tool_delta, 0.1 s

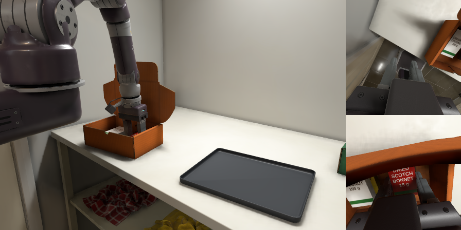R -139 325 871, 5 100 7, 84 -1 -54, 52. L -414 181 969, 0 100 -1, 92 0 -38, 31. Base. Camera 362, 0 27 96, 100 1 0

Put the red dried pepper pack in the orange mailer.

R500500498500500500497 L500500500500500500500 B500500500
